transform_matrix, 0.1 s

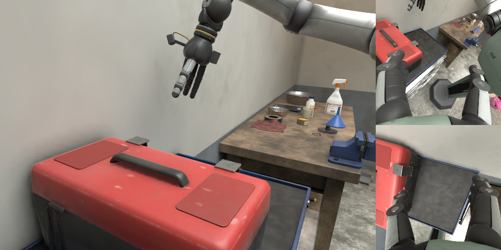R 539 -511 275, 36 -1 -93, -42 -90 -15, 126, tips 0 -75 145, 23 74 147, 0 74 147, -23 74 147. L 433 54 393, -19 -86 -47, -97 11 19, 126, tips 0 76 145, 23 -74 147, 0 -74 147, -23 -74 147. Camera 723 196 403, -26 -92 -30, -96 27 4
right matrix: 0.834 -0.416 0.362 0.539 -0.442 -0.897 -0.014 -0.511 0.331 -0.148 -0.932 0.275; gripper: 0.126; thumb: 0.000 -0.075 0.145; index: 0.023 0.074 0.147; middle: 0.000 0.074 0.147; ring: -0.023 0.074 0.147
left matrix: 0.113 -0.975 -0.193 0.433 -0.491 0.114 -0.864 0.054 0.864 0.192 -0.466 0.393; gripper: 0.126; thumb: 0.000 0.076 0.145; index: 0.023 -0.074 0.147; middle: 0.000 -0.074 0.147; ring: -0.023 -0.074 0.147

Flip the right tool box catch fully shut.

right matrix: 0.836 -0.416 0.358 0.537 -0.439 -0.898 -0.021 -0.510 0.330 -0.140 -0.934 0.277; index: 0.023 0.073 0.147; middle: 0.000 0.073 0.147; ring: -0.023 0.073 0.147
left matrix: 0.112 -0.975 -0.193 0.432 -0.490 0.114 -0.864 0.054 0.864 0.191 -0.465 0.393
